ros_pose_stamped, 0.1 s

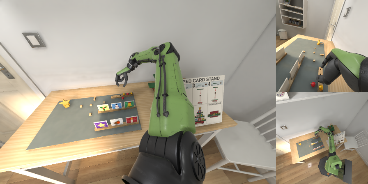R 481 -506 139, -9 34 -93, 91 41 6, 15, tips 15 26 124, 15 68 125, 6 43 74, -10 40 65. Base. Head -60 39. Camera 93 -75 528, 39 -68 -63, -87 -50 0
pose: {position: {x: 0.4809, y: -0.5056, z: 0.1389}, orientation: {x: -0.529, y: -0.829, z: -0.122, w: 0.134}}
gripper: {position: 0.0149}
thumb: {thumb_x: 0.0154, thumb_y: 0.0259, thumb_z: 0.1241}
index: {index_x: 0.0155, index_y: 0.0681, index_z: 0.1249}
middle: {middle_x: 0.0062, middle_y: 0.0433, middle_z: 0.0735}
ring: {ring_x: -0.0099, ring_y: 0.0404, ring_z: 0.0652}
base: {forward: 0.0000, left: 0.0000, turn_left: 0.000}
head: {pan: -1.053, tilt: 0.677}

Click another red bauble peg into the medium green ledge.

pose: {position: {x: 0.4809, y: -0.5058, z: 0.1377}, orientation: {x: -0.529, y: -0.829, z: -0.122, w: 0.134}}
gripper: {position: 0.0196}
thumb: {thumb_x: 0.0152, thumb_y: 0.0226, thumb_z: 0.1242}
index: {index_x: 0.0150, index_y: 0.0713, index_z: 0.1251}
middle: {middle_x: 0.0062, middle_y: 0.0433, middle_z: 0.0745}
ring: {ring_x: -0.0099, ring_y: 0.0410, ring_z: 0.0661}
head: {pan: -1.051, tilt: 0.677}
